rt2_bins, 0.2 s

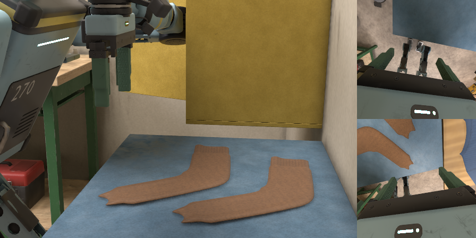R 415 -330 214, 0 0 -100, 0 -100 0, 110. L 297 41 152, 0 0 -100, 0 -100 0, 110. Base. Camera 651 -1081 370, -17 95 -25, 99 17 0

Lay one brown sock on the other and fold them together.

0 128 128 128 128 128 128 0 128 128 128 128 128 128 0 123 103 134
